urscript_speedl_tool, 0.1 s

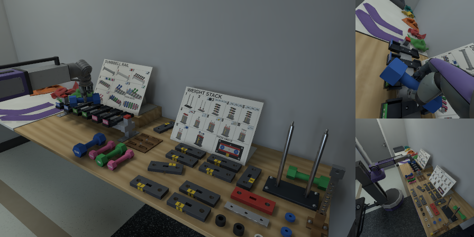R -523 462 1262, 2 100 0, -39 1 92, 21, tips 14 29 122, 23 64 123, 6 64 123, -8 29 63, -17 31 56. Base. Camera 630, 1 41 91, 100 -2 0

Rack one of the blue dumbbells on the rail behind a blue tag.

speedl(in_tool([0.019, 0.233, -0.001, -0.01, -0.02, -1.13]), a=5)
rq_move(239)
set_thumb([0.000, 0.000, 0.000])
set_index([0.000, 0.000, 0.000])
set_middle([0.000, 0.000, 0.000])
set_ring([0.000, 0.000, 0.000])
set_little([0.000, 0.000, 0.000])
set_base([0.000, 0.000, 0.00])
